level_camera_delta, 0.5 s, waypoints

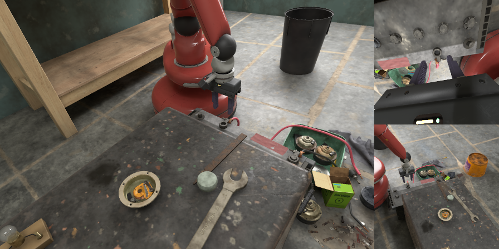R 79 501 664, -1 100 0, -76 0 65, 50. Camera 818, -7 65 76, 99 10 0

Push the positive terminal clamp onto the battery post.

R502580504501500499500
